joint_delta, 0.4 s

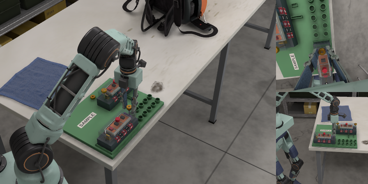R joints 5 38 39 101 -31 52 -163, 485 201 988, 0 -1 -100, 51 -86 1, 28. Torso joints 422. Base. Camera -101 -791 2066, 40 64 -66, 84 -54 0

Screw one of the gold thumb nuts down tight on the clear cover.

R501500500501500499499488 B500500500
